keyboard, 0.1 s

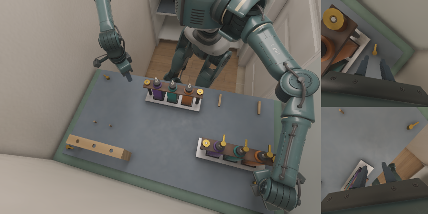R -212 603 426, 0 100 -1, -57 0 82, 42. L 312 689 -34, 25 97 5, 17 1 -99, 33. Base. Camera 783, -8 91 40, 100 9 0

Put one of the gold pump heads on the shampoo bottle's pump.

L> d1 f8 q1
